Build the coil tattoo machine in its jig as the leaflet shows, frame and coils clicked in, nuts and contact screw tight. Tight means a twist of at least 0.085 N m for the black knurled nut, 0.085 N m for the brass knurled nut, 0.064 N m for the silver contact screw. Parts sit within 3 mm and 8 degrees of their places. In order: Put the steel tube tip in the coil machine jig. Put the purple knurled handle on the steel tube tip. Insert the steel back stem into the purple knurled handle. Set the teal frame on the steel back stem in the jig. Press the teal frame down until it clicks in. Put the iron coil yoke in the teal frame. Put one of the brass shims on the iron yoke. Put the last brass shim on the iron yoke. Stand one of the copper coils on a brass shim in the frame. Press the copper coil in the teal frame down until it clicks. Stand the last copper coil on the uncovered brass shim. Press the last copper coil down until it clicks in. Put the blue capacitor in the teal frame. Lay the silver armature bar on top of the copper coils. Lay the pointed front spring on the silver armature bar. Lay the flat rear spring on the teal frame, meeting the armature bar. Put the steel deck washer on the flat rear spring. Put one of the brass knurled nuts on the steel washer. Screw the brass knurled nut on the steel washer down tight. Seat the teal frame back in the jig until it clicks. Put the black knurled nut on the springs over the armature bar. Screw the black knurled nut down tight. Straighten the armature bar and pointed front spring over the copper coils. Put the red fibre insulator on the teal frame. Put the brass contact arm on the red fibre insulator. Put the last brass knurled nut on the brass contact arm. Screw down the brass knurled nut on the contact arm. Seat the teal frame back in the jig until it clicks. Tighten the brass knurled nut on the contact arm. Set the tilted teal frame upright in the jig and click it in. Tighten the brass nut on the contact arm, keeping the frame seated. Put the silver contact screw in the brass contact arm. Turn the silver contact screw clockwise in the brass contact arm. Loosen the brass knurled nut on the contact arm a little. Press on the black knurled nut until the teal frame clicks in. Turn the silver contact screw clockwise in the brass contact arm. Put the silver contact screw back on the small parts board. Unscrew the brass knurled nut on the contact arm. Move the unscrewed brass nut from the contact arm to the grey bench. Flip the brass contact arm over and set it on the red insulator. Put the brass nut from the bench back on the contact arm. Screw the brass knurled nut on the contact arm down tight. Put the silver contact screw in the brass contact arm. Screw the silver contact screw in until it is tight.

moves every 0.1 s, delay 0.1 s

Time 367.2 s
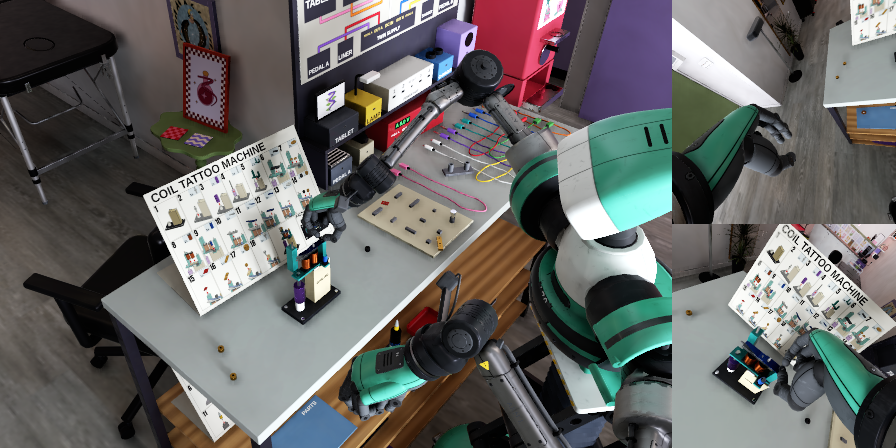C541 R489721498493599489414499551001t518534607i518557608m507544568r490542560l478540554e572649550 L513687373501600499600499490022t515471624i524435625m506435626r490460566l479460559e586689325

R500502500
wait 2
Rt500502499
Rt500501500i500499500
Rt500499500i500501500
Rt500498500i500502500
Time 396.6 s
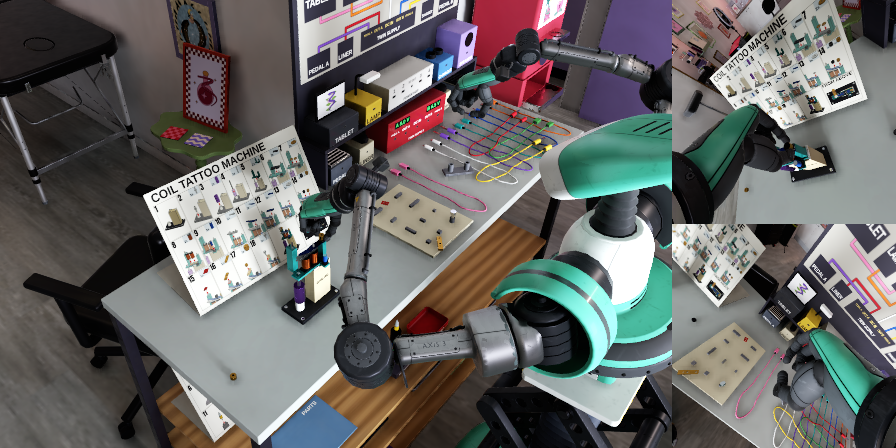C541 R576687573500600499414500550005t518533606i518562608m507543574r490540566l479539560e681656554 L489716496497600501586503449002t515465625i516441626m507456575r490459567l479460560e510700404

Lt497490498
Li504509497
Lt498488498i503510497
Lt499488498
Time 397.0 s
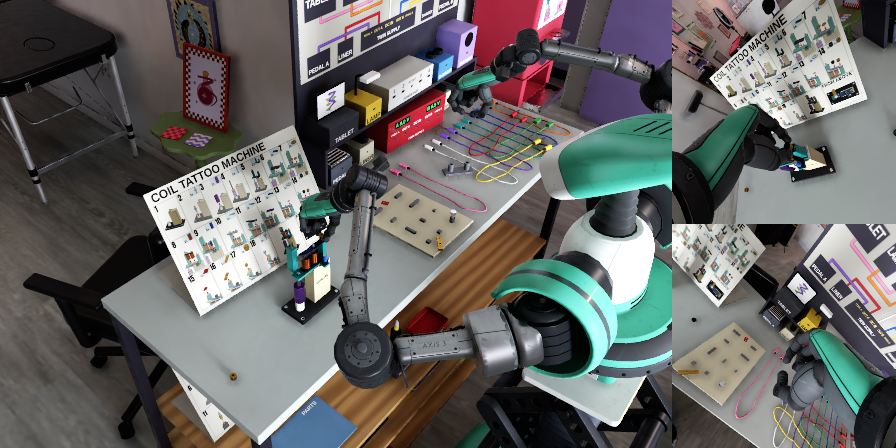C541 R576687573500600499414500550005t518533606i518562608m507543574r490540566l479539560e681656554 L489715497497600501586503449001t511465625i519442626m507456575r490459567l479460560e510700404

Lt500488498i501510497
hold
Lt496499499i504499500
Lt495501499i505497500
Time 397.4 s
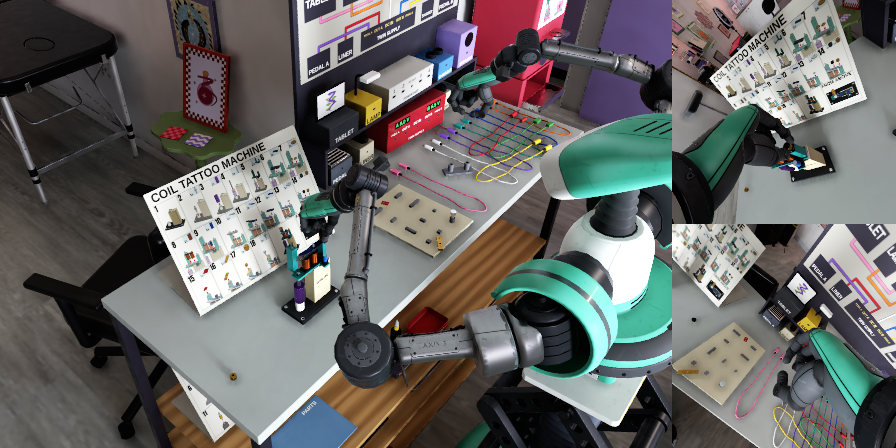C541 R577687573499600499414500550005t518533606i518562608m507543574r490540566l479539560e681656554 L490715497497600501586503449000t506462625i524446626m507456575r490459567l479460560e510700404

Lt496502500i503496501
Lt501505500i498494500
Lt508507500i492493500
Lt512506500i489494500
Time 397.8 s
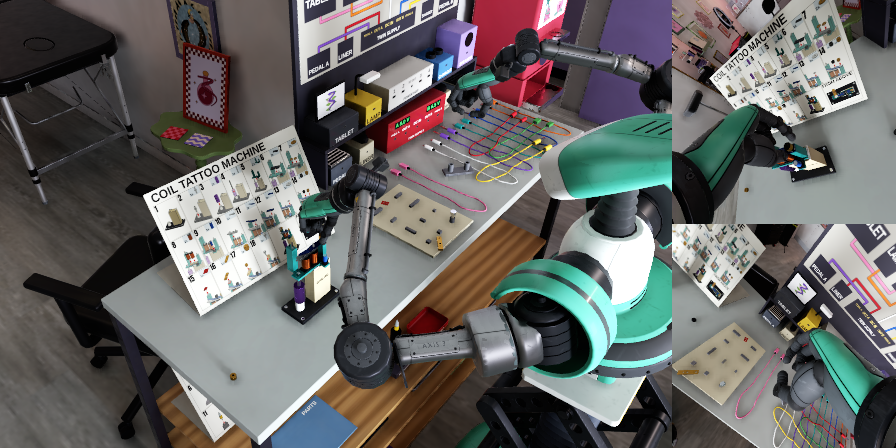C541 R576687573500600499414500550005t518533606i518562608m507543574r490540566l479539560e681656554 L489716497497600501586503449001t503464625i527442626m507456575r490459567l479460560e510700404

Lt511503500i491498500
L500500500t506497499i495503499
Lt502491499i499509499
Lt501488498i501511498
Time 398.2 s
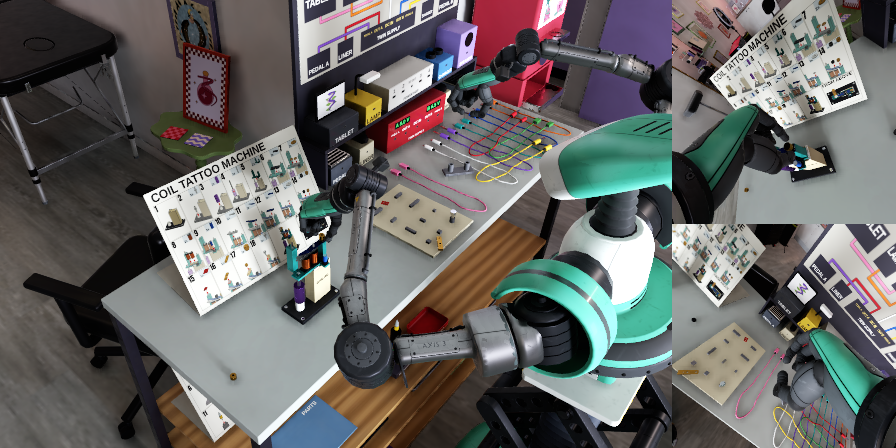C541 R576687573500600499414500550005t518533606i518562608m507543574r490540566l479539560e681656554 L489716497497600501586503449007t515469625i516437626m507456575r490459567l479460560e510700404

Lt499490498i502509498
Lt498491498
Lt498491498i503509498
Lt498490498
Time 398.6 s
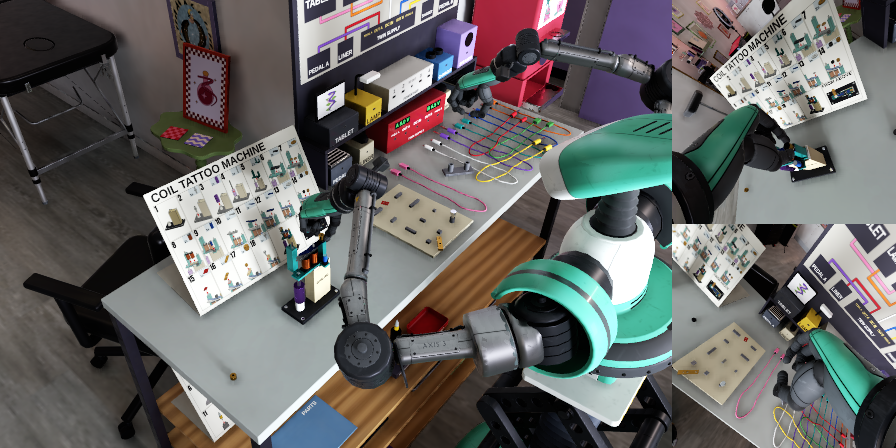C541 R576687573500600499414500550005t518533606i518562608m507543574r490540566l479539560e681656554 L489716497497600501586503449002t514465625i516441626m507456575r490459567l479460560e510700404

Lt497489498i503509498
Li503509497
Lt498488498i503510497
Li502510497
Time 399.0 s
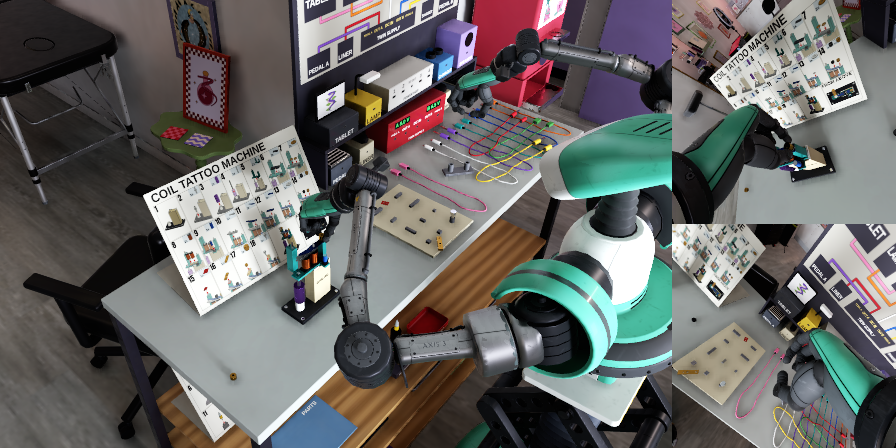C541 R577687573500600499414500550005t518533606i518562608m507543574r490540566l479539560e681656554 L490715497497600501586503449001t510465625i520443626m507456575r490459567l479460560e510700404

Lt501488498
Lt497498499i503500500
Lt495500499i504497500
Lt495501499i504497500
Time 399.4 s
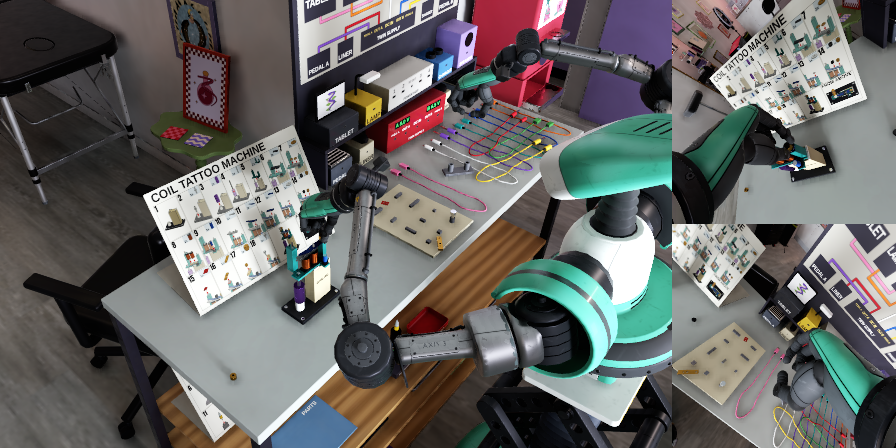C541 R577687573499600499414500550005t518533606i518562608m507543574r490540566l479539560e681656554 L490715497497600501586503449000t506462625i524446626m507456575r490459567l479460560e510700404

Lt499503500i500495500
Lt506506500i495493500
Lt511507500i490493500
Lt512505500i490496500
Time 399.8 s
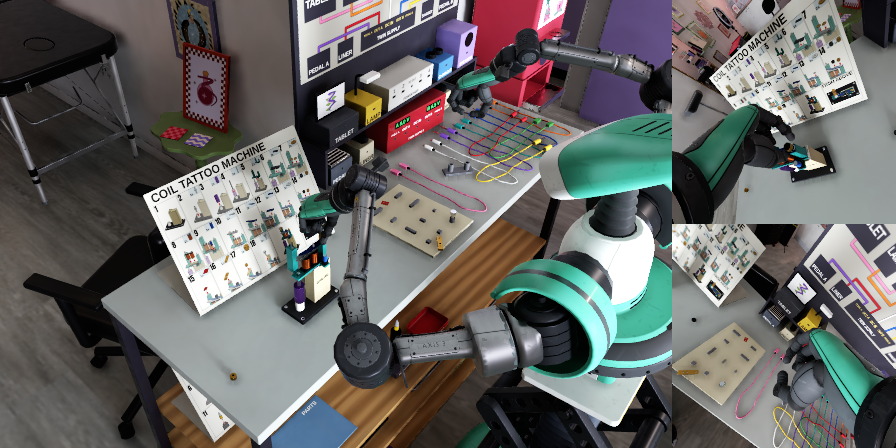C541 R576687573500600499414500550005t518533606i518562608m507543574r490540566l479539560e681656554 L489716497497600501586503449002t504465625i526440626m507456575r490459567l479460560e510700404

Lt507500500i493501500
Lt504493499i498507499
Lt501489498i500511498
Lt499490498i501511498
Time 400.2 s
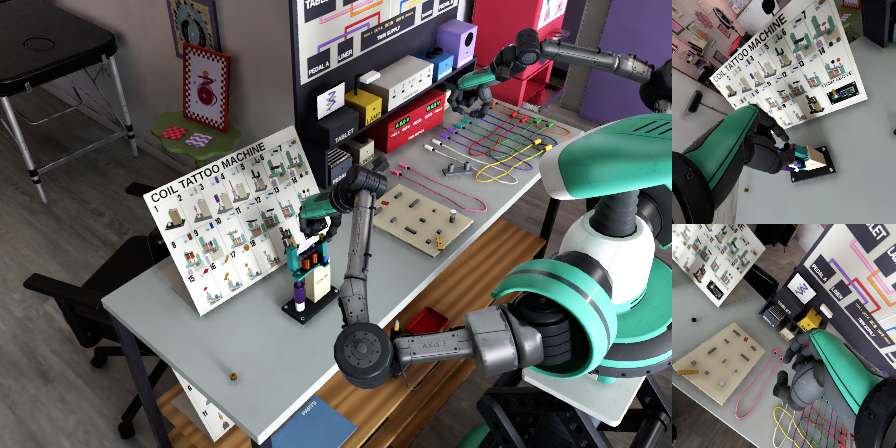C541 R576687573500600499414500550005t518533606i518562608m507543574r490540566l479539560e681656554 L489716497497600501586503449005t515467625i516439626m507456575r490459567l479460560e510700404

hold
Lt498491498i502508498
Lt498490498i503509498
Li504509498
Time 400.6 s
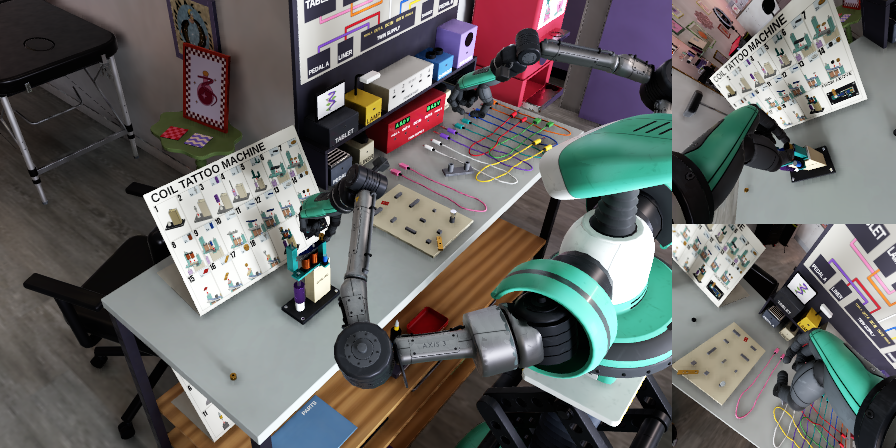C541 R576687573500600499414500550005t518533606i518562608m507543574r490540566l479539560e681656554 L489716497497600501586503449002t514466625i516442626m507456575r490459567l479460560e510700404

Lt498489498i504509497
Lt498488498i503510497
Li502510497
Lt500488498
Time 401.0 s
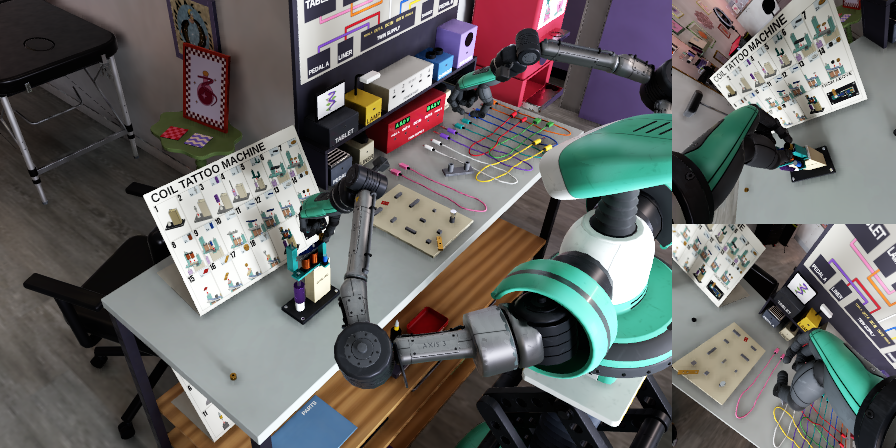C541 R576687573500600499414500550005t518533606i518562608m507543574r490540566l479539560e681656554 L489716497497600501586503449000t510465626i521443626m507456575r490459567l479460560e510700404

Lt497497499i503501500
Lt496499499i504498500
Lt495500499i505497500
Lt497502500i502496500
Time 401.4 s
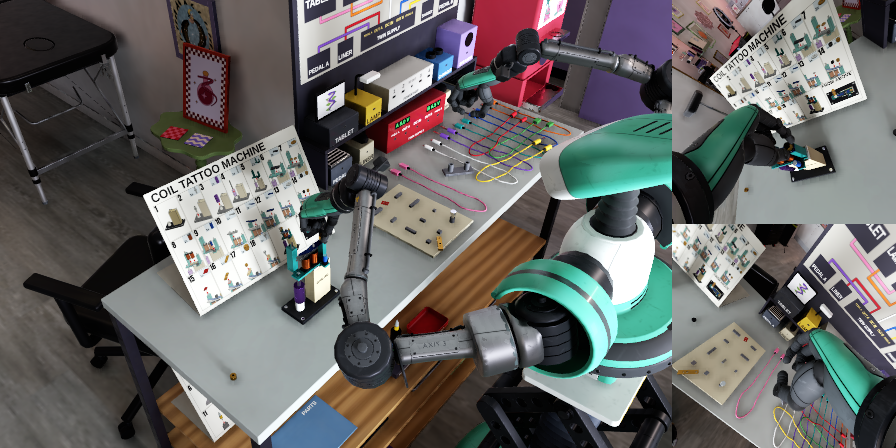C541 R577687573499600499414500550005t518533606i518562608m507543574r490540566l479539560e681656554 L490716497497600501586503449000t505463625i525445626m507456575r490459567l479460560e510700404

Lt503505500i497494500
Lt509507500i491494500
Lt512506500i488495500
Lt509502500i491499500
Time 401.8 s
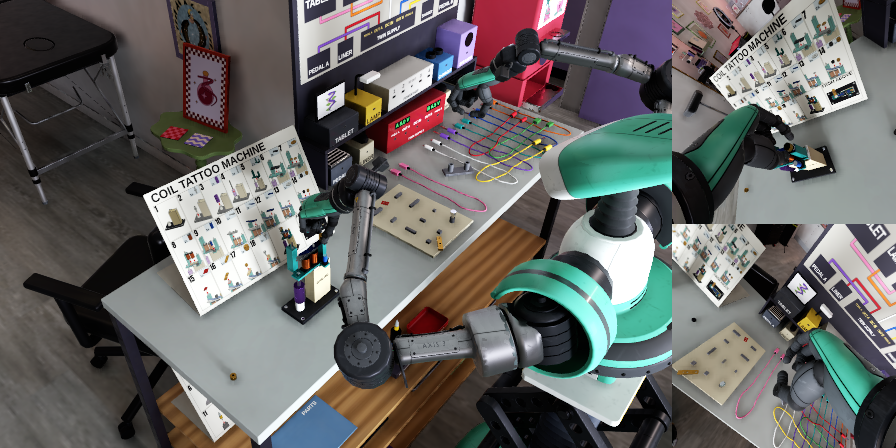C541 R576687573500600499414500550005t518533606i518562608m507543574r490540566l479539560e681656554 L489716497497600501586503449005t507467625i524438626m507456575r490459567l479460560e510700404

Lt505496499i496504499
Lt502490498i500510498
Lt501488498i502511498
Lt499491498
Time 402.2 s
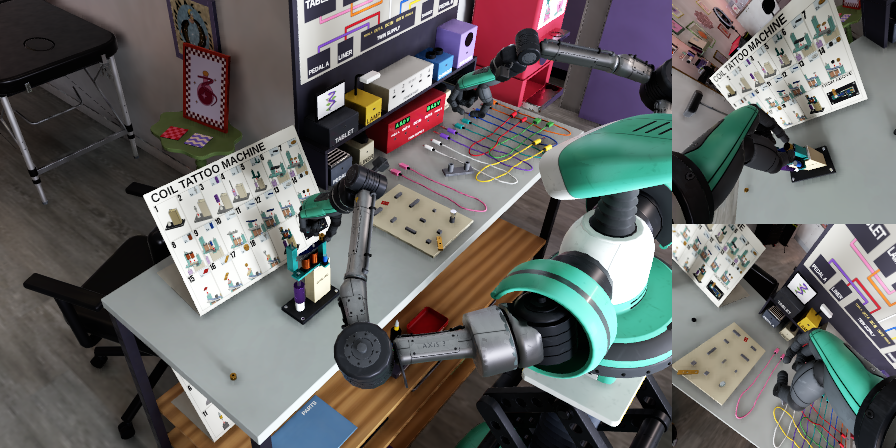C541 R576687573500600499414500550005t518533606i518562608m507543574r490540566l479539560e681656554 L489716497497600501586503449003t515466624i516441625m507456575r490459567l479460560e510700404

Lt498491498i502508498
Lt498491498
Lt497490498i503509498
Lt498489498i504509498
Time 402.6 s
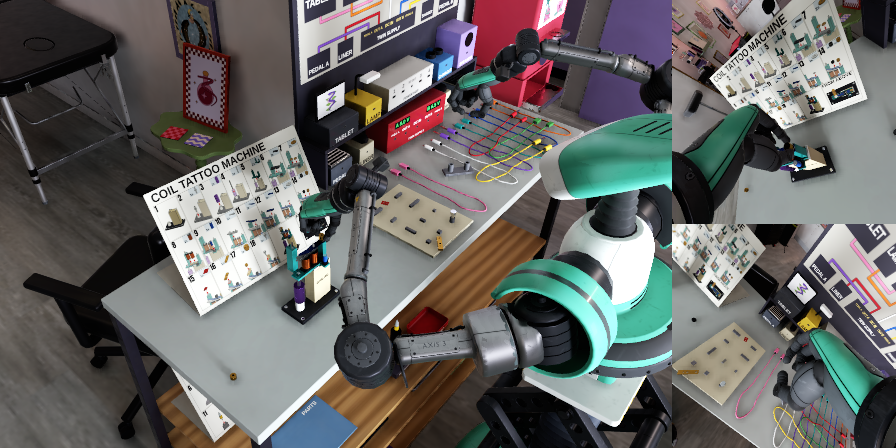C541 R576687573500600499414500550005t518533606i518562608m507543574r490540566l479539560e681656554 L489716497497600501586503449002t514465625i517441626m507456575r490459567l479460560e510700404

Lt498489498
Lt499488498i503510497
Lt500488498
Li501510497
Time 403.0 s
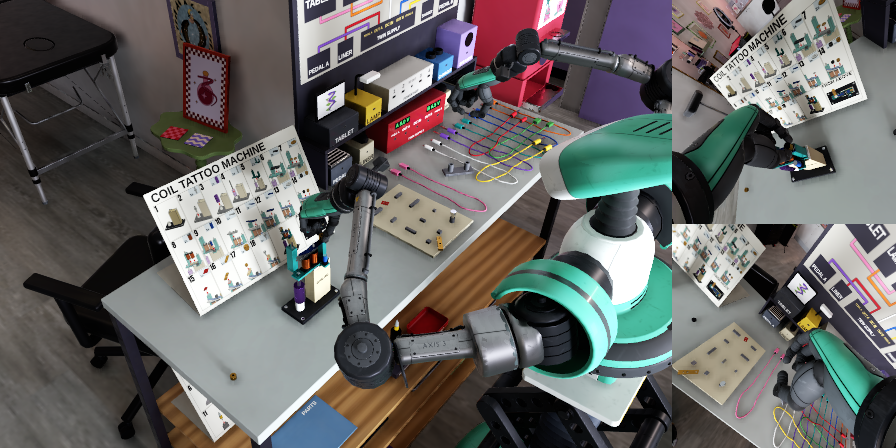C541 R577687573500600499414500550005t518533606i518562608m507543574r490540566l479539560e681656554 L490715497497600501586503449000t508464626i523444626m507456575r490459567l479460560e510700404

Lt496498499i503500500
Lt495501499i505497500
Li504495500
Lt500504500i499494500
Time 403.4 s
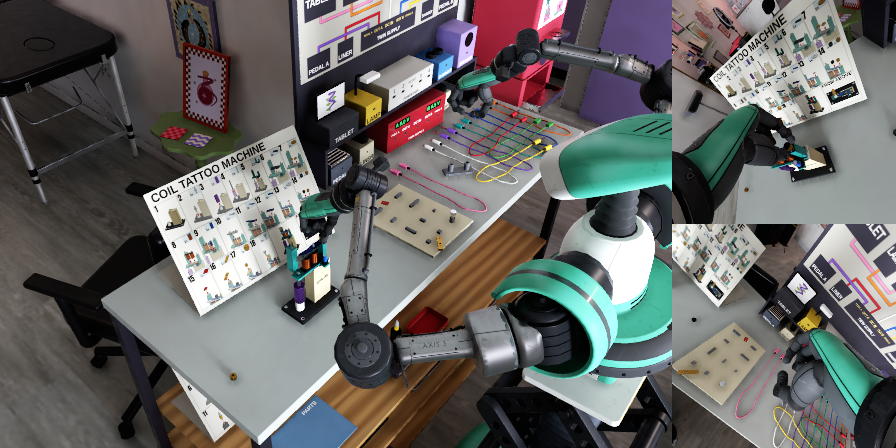C541 R576687573500600499414500550005t518533606i518562608m507543574r490540566l479539560e681656554 L489716497497600501586503449000t504462625i526445626m507456575r490459567l479460560e510700404

Lt507506500i493493500
Lt512507500i489494500
Lt511504500i490497500
Lt507499500i494502500
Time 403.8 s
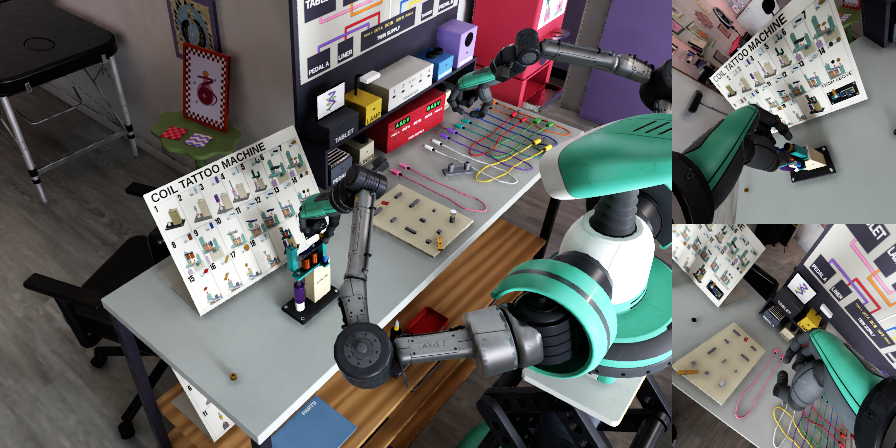C541 R576687573500600499414500550005t518533606i518562608m507543574r490540566l479539560e681656554 L489716497497600501586503449007t509468625i521437626m507456575r490459567l479460560e510700404

Lt503492499i499508499
Lt501489498i501512498
Lt498490498i501510498
Li501508498
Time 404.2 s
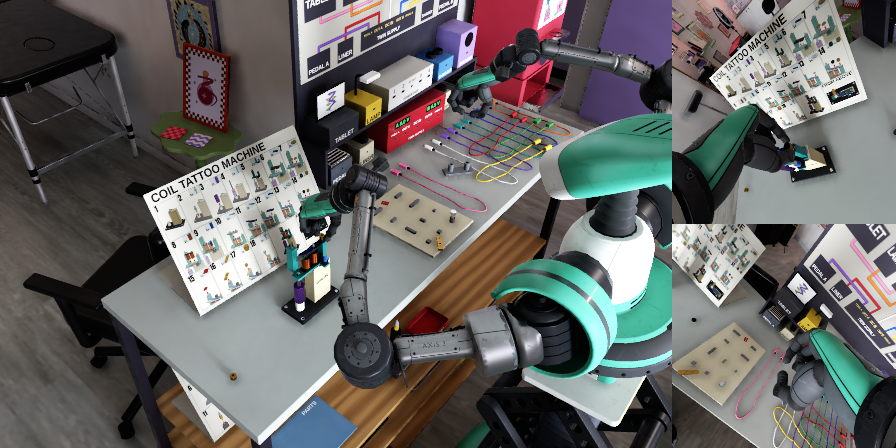C541 R576687573500600499414500550005t518533606i518562608m507543574r490540566l479539560e681656554 L489716497497600501586503449003t516466625i516441625m507456575r490459567l479460560e510700404

Lt498491498i502508498
Lt498490498i503509498
Li504509498
Lt497489498i504509497
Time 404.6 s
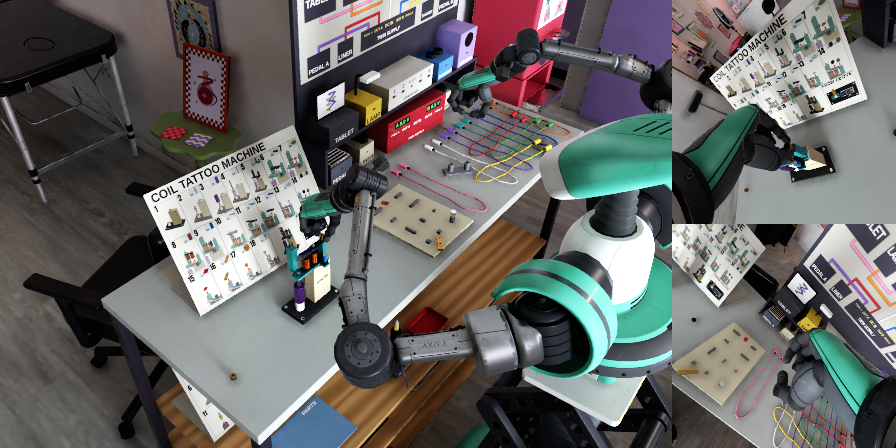C541 R576687573500600499414500550005t518533606i518562608m507543574r490540566l479539560e681656554 L489716497497600501586503449002t513465625i518442626m507456575r490459567l479460560e510700404

Lt498488498i503510497
Lt499488498i502510497
Lt500488498
Lt497497499i503500500
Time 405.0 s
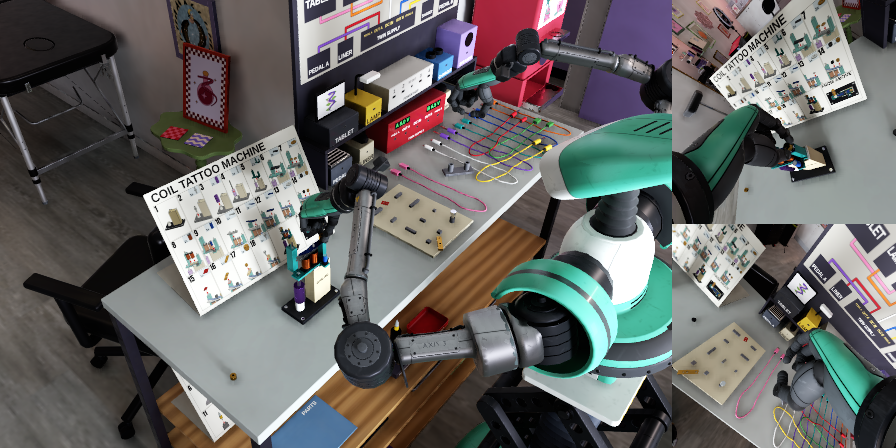C541 R577687573499600499414500550005t518533606i518562608m507543574r490540566l479539560e681656554 L490716497497600501586503449000t508463626i523445626m507456575r490459567l479460560e510700404

Lt495499499i504498500
Lt495501499i505497500
Lt498503500i501496500
Lt505506500i496494500
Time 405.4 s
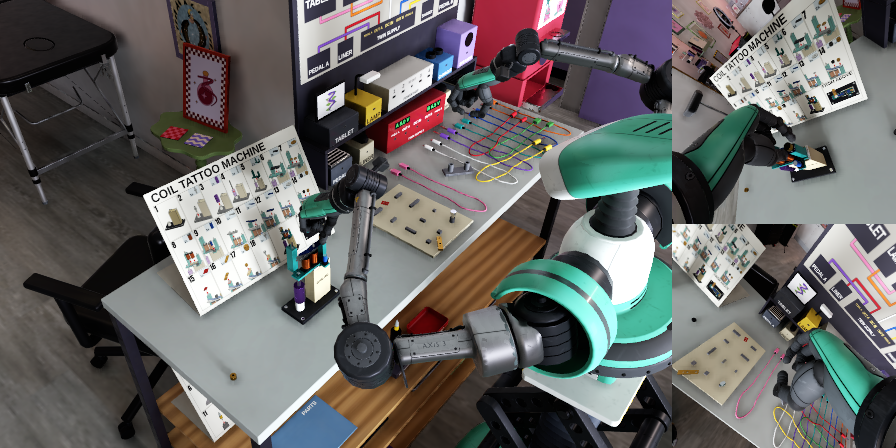C541 R576687573500600499414500550005t518533606i518562608m507543574r490540566l479539560e681656554 L489716497497600501586503449000t502463625i528443626m507456575r490459567l479460560e510700404

Lt510507500i490493500
Lt512505500i489495500
Lt508501500i492500500
Lt504494499i497506499
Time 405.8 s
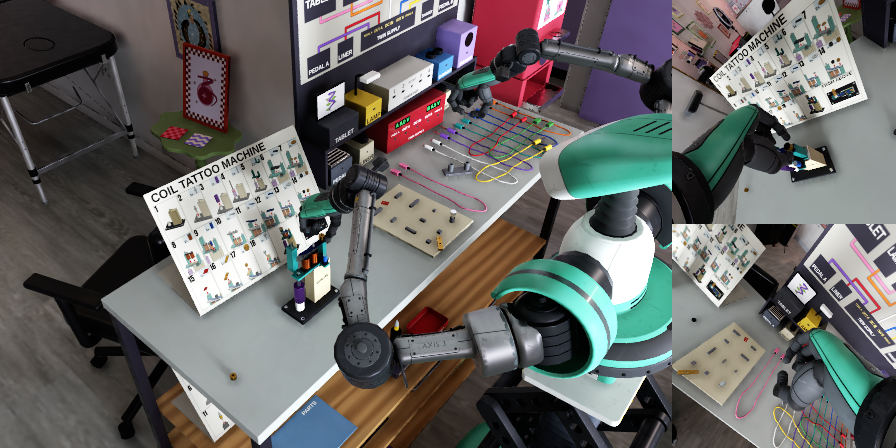C541 R576687573500600499414500550005t518533606i518562608m507543574r490540566l479539560e681656554 L489716497497600501586503449009t515470625i516436626m507456575r490459567l479460560e510700404

Lt502489498i501511498
Lt501489498i501511498
Lt498491498
Lt498491498i502508498
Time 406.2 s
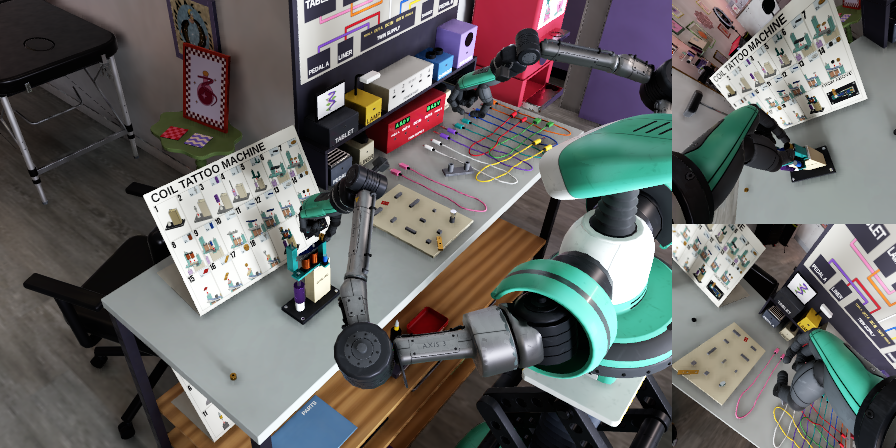C541 R576687573500600499414500550005t518533606i518562608m507543574r490540566l479539560e681656554 L489716497497600501586503449002t515466625i516441626m507456575r490459567l479460560e510700404

Lt498491498
Lt498490498i504509498
Lt498489498
Lt498488498i504510497
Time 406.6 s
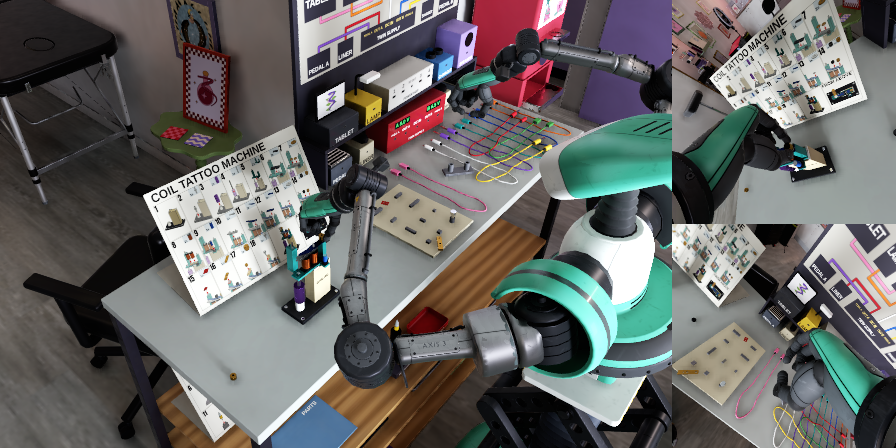C541 R576687573500600499414500550005t518533606i518562608m507543574r490540566l479539560e681656554 L489715497497600501586503449001t512465625i519442626m507456575r490459567l479460560e510700404

Lt499488498
Lt500488498i502510497
Lt501488498
Lt496498499i503499500
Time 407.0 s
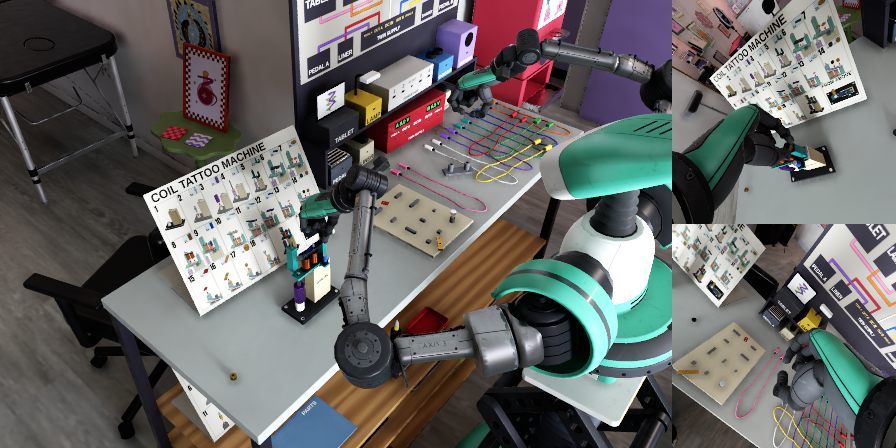C541 R577687573499600499414500550005t518533606i518562608m507543574r490540566l479539560e681656554 L490716497497600501586503449000t507463626i524446626m507456575r490459567l479460560e510700404

Lt494501499i504496500
Lt496502499i503495500
Lt502505500i499494500
Lt509507500i493494500
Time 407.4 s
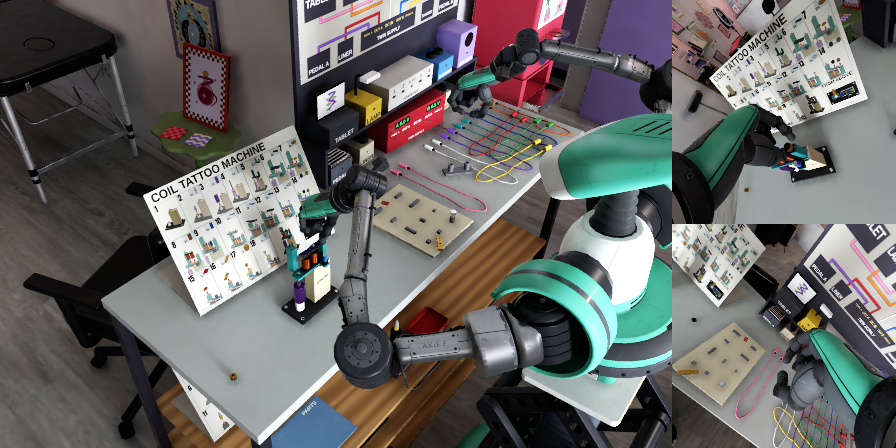C541 R576687573500600499414500550005t518533606i518562608m507543574r490540566l479539560e681656554 L489716497497600501586503449000t502463625i528442626m507456575r490459567l479460560e510700404

Lt512506500i489495500
Lt510503500i490498500
Lt506497500i495503500
Lt502491499i499509499
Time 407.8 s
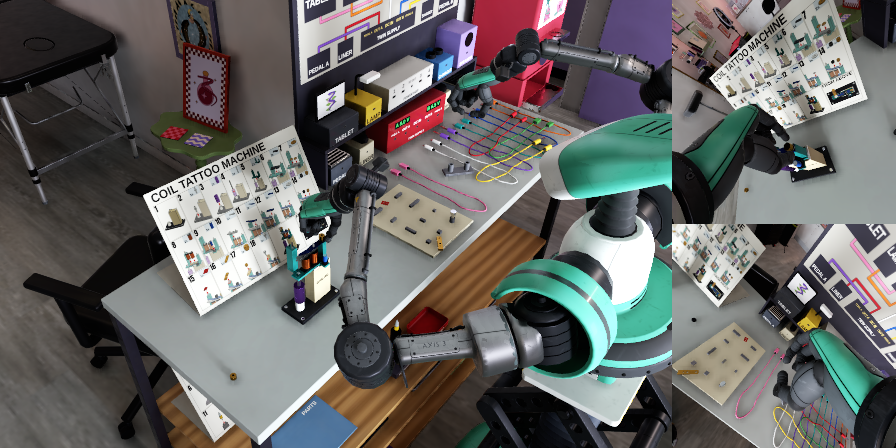C541 R576687573500600499414500550005t518533606i518562608m507543574r490540566l479539560e681656554 L489716497497600501586503449008t515469625i516437626m507456575r490459567l479460560e510700404

Lt501489498i501511498
Lt498490498i501509498
L500500500i502508498
Lt498491498
Lt498490497i503509497
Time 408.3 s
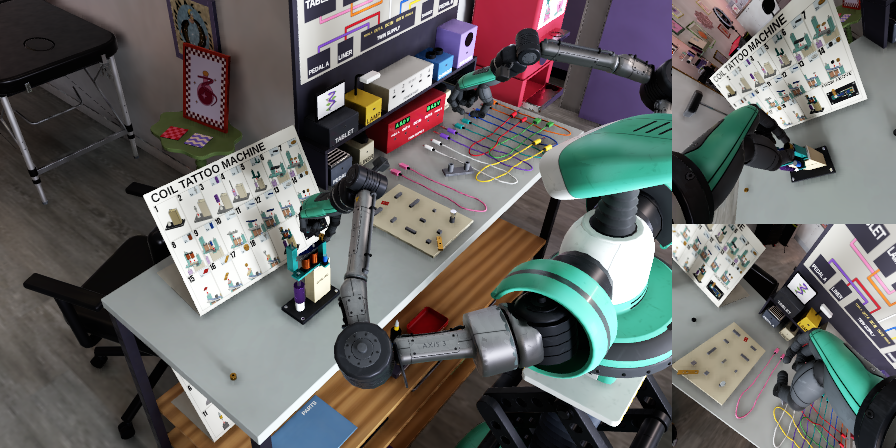C541 R576687573500600499414500550005t518533606i518562608m507543574r490540566l479539560e681656554 L489716497497600501586503449002t514466625i516441626m507456575r490459567l479460560e510700404

Lt498489497i504509497
Lt497489498
Lt498488498i503510498
Lt499488498i502510498
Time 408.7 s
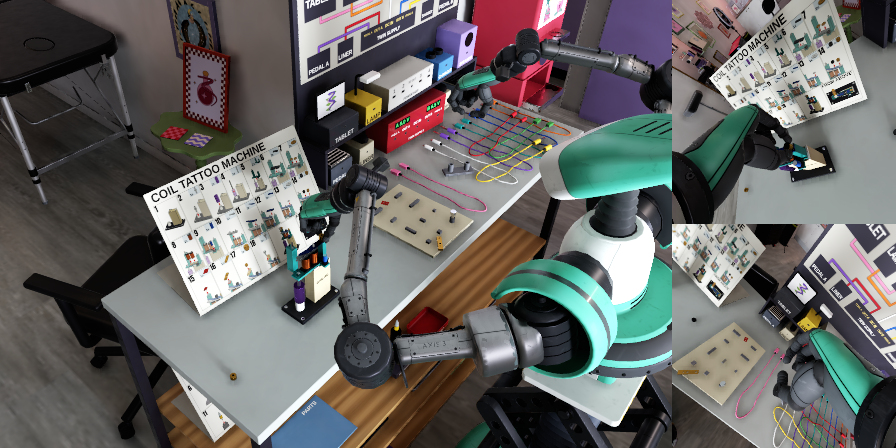C541 R576687573500600499414500550005t518533606i518562608m507543574r490540566l479539560e681656554 L490716497497600501586503449000t510465625i521443626m507456575r490459567l479460560e510700404

Lt500488498
Lt497497500i503500500
Lt495500500i504497500
Lt495501499i504496500
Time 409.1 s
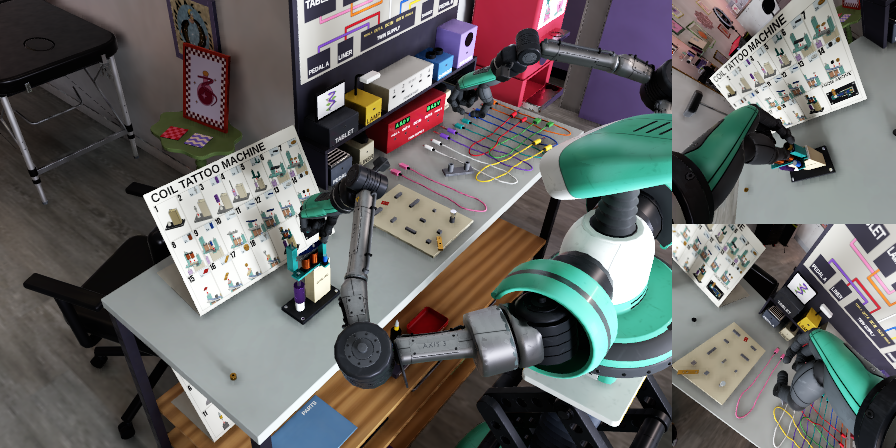C541 R577687573499600499414500550005t518533606i518562608m507543574r490540566l479539560e681656554 L490716497497600501586503449000t505463626i525445626m507456575r490459567l479460560e510700404

Lt499503499i500495500
Lt506506500i495494500
Lt512507500i490494500
Lt512505500i490496500
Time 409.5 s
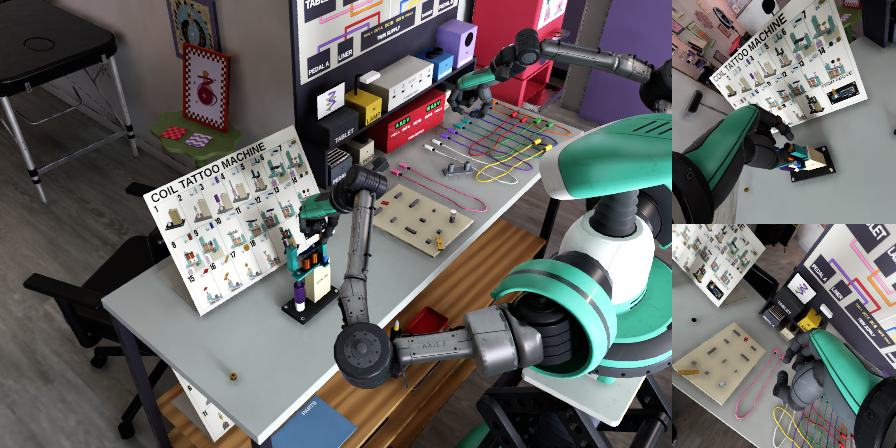C541 R576687573500600499414500550005t518533606i518562608m507543574r490540566l479539560e681656554 L489716497497600501586503449004t506466625i524439626m507456575r490459567l479460560e510700404

Lt507500500i493501500
Lt503494499i498507499
Lt501489498i501511498
Lt499490498i502510498
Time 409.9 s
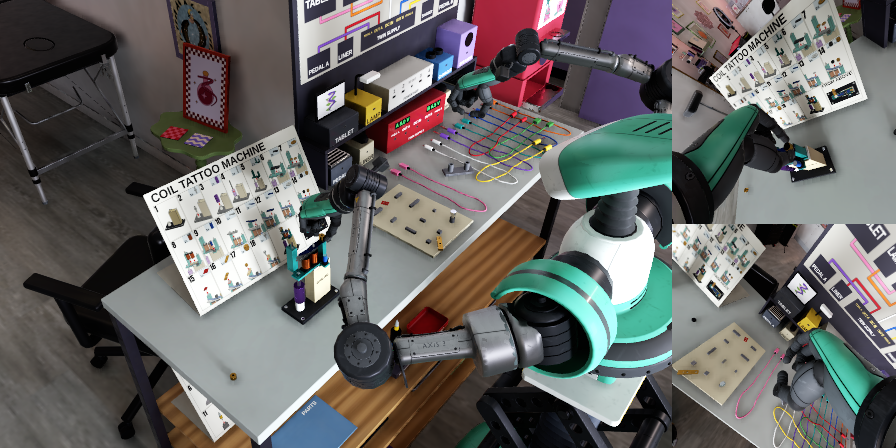C541 R576687573500600499414500550005t518533606i518562608m507543574r490540566l479539560e681656554 L489716497497600501586503449004t516467625i516441626m507456575r490459567l479460560e510700404

hold
Lt498491498
Li502509497
Lt497490498i503509497
Lt498489498i504509497
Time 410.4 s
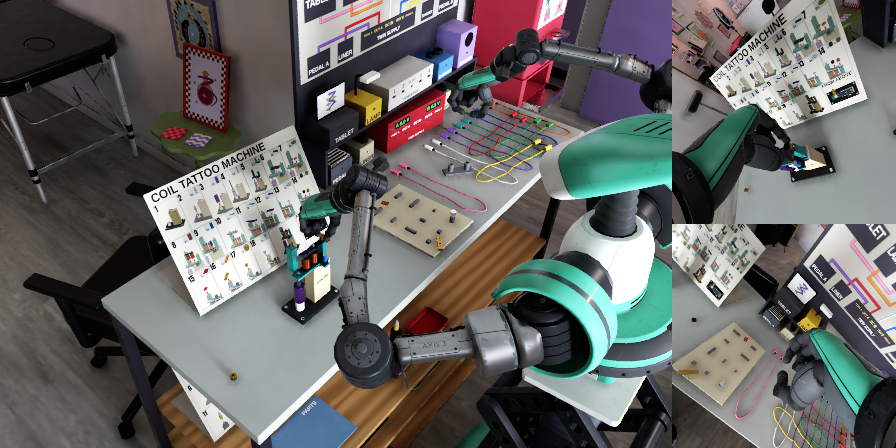C541 R576687573500600499414500550005t518533606i518562608m507543574r490540566l479539560e681656554 L489716497497600501586503449002t514465625i517442626m507456575r490459567l479460560e510700404

Lt498488498i504509498
Lt499488498i502510498
Lt500488498
Lt497497500i502501500
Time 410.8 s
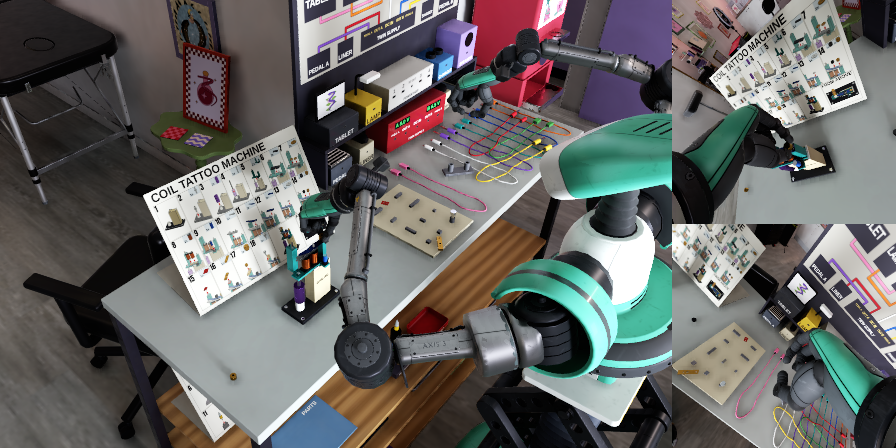C541 R577687573499600499414500550005t518533606i518562608m507543574r490540566l479539560e681656554 L490716497497600501586503449000t509463625i523444626m507456575r490459567l479460560e510700404

Lt496499499i504499499
Lt495500499i505497500
Lt497502499i502496500
Lt503505500i497494500
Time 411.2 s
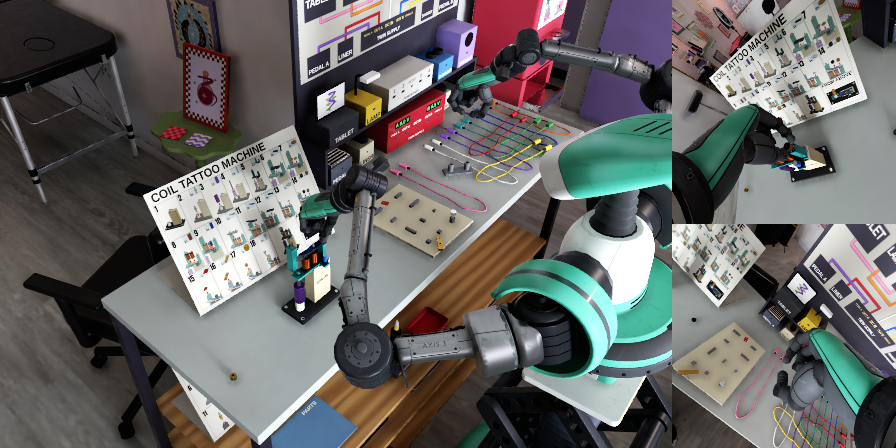C541 R576687573500600499414500550005t518533606i518562608m507543574r490540566l479539560e681656554 L489716497497600501586503449000t503463625i528444626m507456575r490459567l479460560e510700404

Lt509507500i491493500
Lt513506500i489494500
Lt510502500i492499500
Lt505496499i496505499
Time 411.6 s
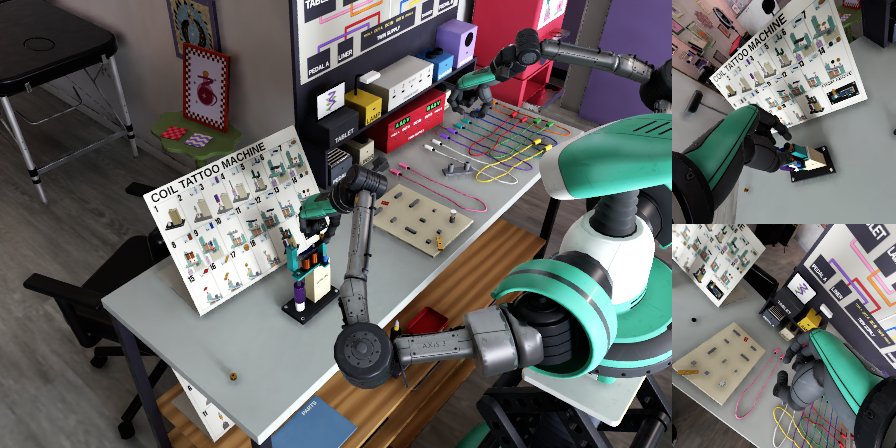C541 R576687573500600499414500550005t518533606i518562608m507543574r490540566l479539560e681656554 L489716497497600501586503449008t511469625i520436626m507456575r490459567l479460560e510700404

Lt502490498i500510498
Lt500489498i501511498
Lt498491498
Lt498491498i502508498
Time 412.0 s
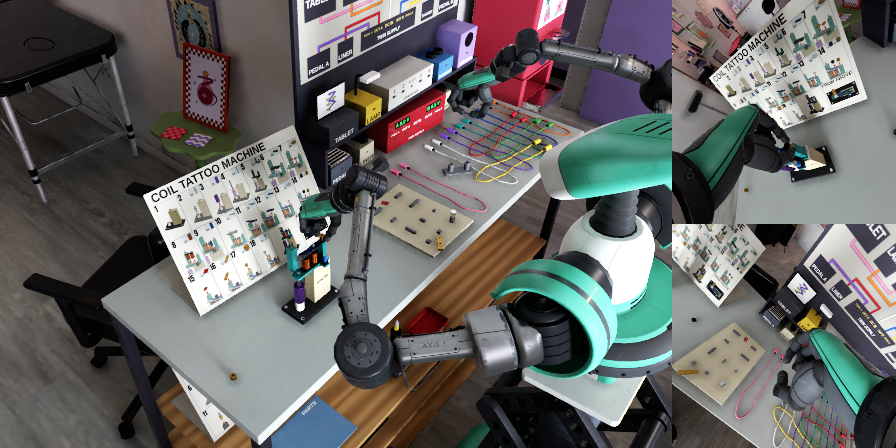C541 R576687573500600499414500550005t518533606i518562608m507543574r490540566l479539560e681656554 L489716497497600501586503449002t516466625i516441625m507456575r490459567l479460560e510700404

Lt498491498i503509498
Lt497490498
Lt497489498i503509497
Li503509497
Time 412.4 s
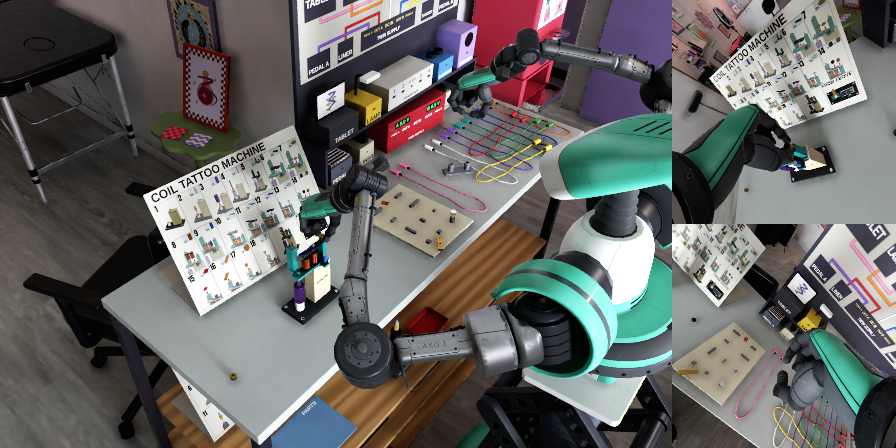C541 R576687573500600499414500550005t518533606i518562608m507543574r490540566l479539560e681656554 L489716497497600501586503449002t512465625i518442626m507456575r490459567l479460560e510700404

Lt498488498i503510497
Lt500488498i502510498
Lt501488498
Lt496498499i503500500
